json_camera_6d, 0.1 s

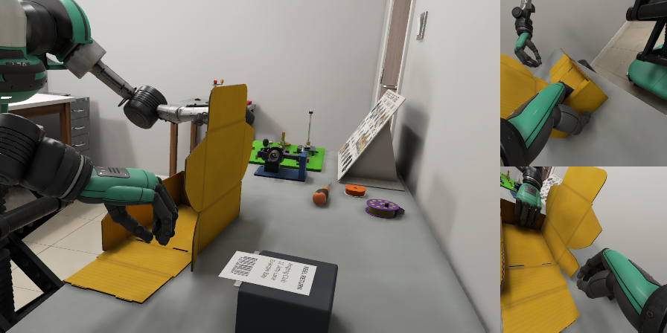R -144 96 603, 22 84 50, 86 -41 30, 0, tips 15 40 123, 21 55 125, 4 56 125, -13 56 122, -27 58 109. L -104 76 939, -8 97 21, 49 -15 86, 2, tips 18 -42 120, 20 -60 124, 5 -59 123, -13 -56 120, -28 -61 109. Base. Camera 344, 8 -96 -26
{"right": {"position": [-0.144, 0.096, 0.603], "rotation": [-0.455, -0.359, 0.814, 0.862, -0.409, 0.301], "gripper": 0.000, "thumb": [0.015, 0.040, 0.123], "index": [0.021, 0.055, 0.125], "middle": [0.004, 0.056, 0.125], "ring": [-0.013, 0.056, 0.122], "little": [-0.027, 0.058, 0.109]}, "left": {"position": [-0.104, 0.076, 0.939], "rotation": [-0.871, -0.168, 0.462, 0.485, -0.150, 0.861], "gripper": 0.002, "thumb": [0.018, -0.042, 0.120], "index": [0.020, -0.060, 0.124], "middle": [0.005, -0.059, 0.123], "ring": [-0.013, -0.056, 0.120], "little": [-0.028, -0.061, 0.109]}, "base": [0.000, 0.000, 0.000]}

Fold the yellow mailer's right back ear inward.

{"right": {"position": [-0.105, 0.126, 0.603], "rotation": [-0.568, -0.324, 0.756, 0.778, -0.511, 0.366], "gripper": 0.000, "thumb": [0.015, 0.042, 0.124], "index": [0.021, 0.050, 0.125], "middle": [0.004, 0.051, 0.125], "ring": [-0.013, 0.052, 0.122], "little": [-0.027, 0.054, 0.109]}, "left": {"position": [-0.107, 0.092, 0.942], "rotation": [-0.870, -0.180, 0.458, 0.485, -0.154, 0.861], "gripper": 0.000, "thumb": [0.019, -0.065, 0.109], "index": [0.020, -0.044, 0.118], "middle": [0.005, -0.054, 0.121], "ring": [-0.013, -0.055, 0.120], "little": [-0.028, -0.062, 0.109]}, "base": [0.000, 0.000, 0.000]}
